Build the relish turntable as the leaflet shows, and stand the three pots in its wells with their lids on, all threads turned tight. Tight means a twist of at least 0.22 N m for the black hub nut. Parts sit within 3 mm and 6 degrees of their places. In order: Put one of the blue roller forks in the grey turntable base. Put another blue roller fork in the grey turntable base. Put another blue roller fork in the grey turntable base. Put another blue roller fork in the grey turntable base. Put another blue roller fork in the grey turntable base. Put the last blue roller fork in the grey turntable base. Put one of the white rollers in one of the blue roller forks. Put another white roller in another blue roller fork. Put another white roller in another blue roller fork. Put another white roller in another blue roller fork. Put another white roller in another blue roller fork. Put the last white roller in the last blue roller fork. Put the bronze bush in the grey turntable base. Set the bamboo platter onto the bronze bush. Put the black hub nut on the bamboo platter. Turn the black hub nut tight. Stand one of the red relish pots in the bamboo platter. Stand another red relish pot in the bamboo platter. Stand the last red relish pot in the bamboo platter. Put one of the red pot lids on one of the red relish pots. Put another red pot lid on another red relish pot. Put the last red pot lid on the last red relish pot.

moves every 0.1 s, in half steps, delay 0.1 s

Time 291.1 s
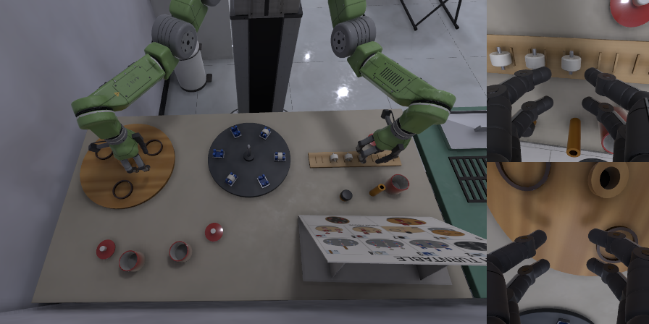C565 R411673335500600500471500596043t518470647i518530647m482529646r482470646e449612402 L601678338490599500599510502034t518525647i518474647m482476646r482525647e579622410

L498538504
L500532502
L500526502
L500520502t500496500i500503500m500502501r500497500
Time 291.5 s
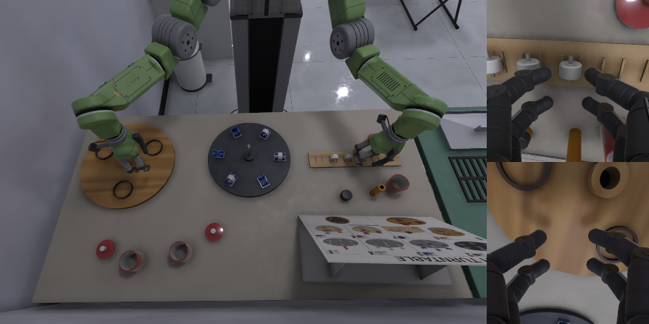C565 R411673335500600500471500596043t518470647i518530647m482529646r482470646e449612402 L601685339490599500599510502034t518525647i518474647m482476646r482525647e579624410

L500512502t500494500i500506500m500504501r500495500
Lt500494500m500505500
Lt500495500i500506500m500506500r500495500
Lt500499499i500505499m500505499r500495500
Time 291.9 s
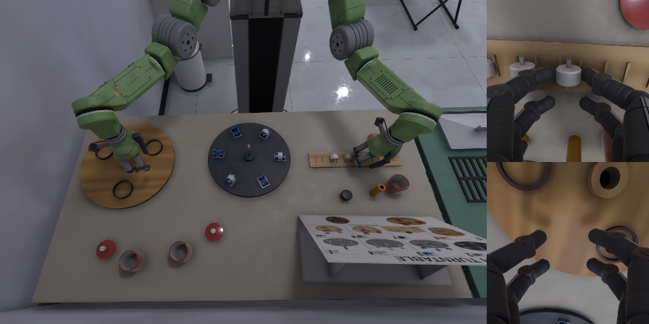C565 R411673335500600500471500596043t518470647i518530647m482529646r482470646e449612402 L601688339490599500599510502024t518520647i518479647m482479647r482521647e579624411

Lt500495498i500505498m500505498r500496499
Lt500490496i500512495m500510496r500490496
Lt500485494i500518492m500516493r500484493
Lt500485494i500520492m500515494r500485494
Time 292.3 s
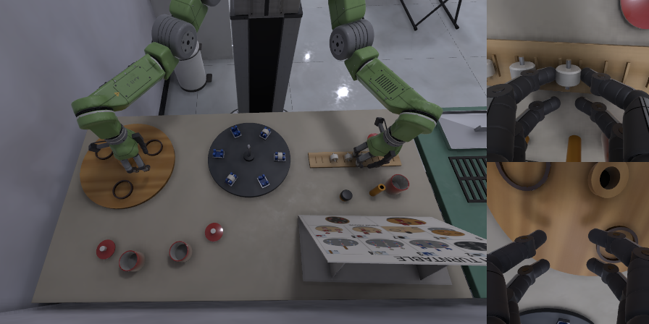C565 R411673335500600500471500596043t518470647i518530647m482529646r482470646e449612402 L601688339490599500599510502021t518518647i518481646m482488644r482513644e579624411

Lt500485494i500520492
L502490502t500485495m500506498r500494498
L500470502t500486495i500519493m500505498r500495498
L496456504t500487495m500504498r500496498
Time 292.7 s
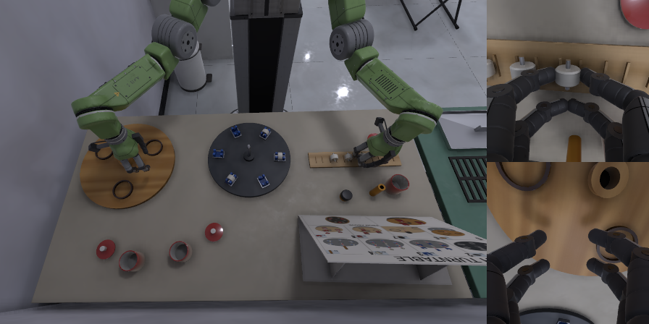C565 R411673335500600500471500596043t518470647i518530647m482529646r482470646e449612402 L601686339490599500599510502020t518517646i518481646m482494642r482506642e579624411

L484456506t500488496i500517494m500503499r500497499
L466464511500496500500t500489496i500516494m500502499r500499499
L440472517502492498500i500515495m500501500
L416478522502490498500t500490496i500514495m500500501r500501500
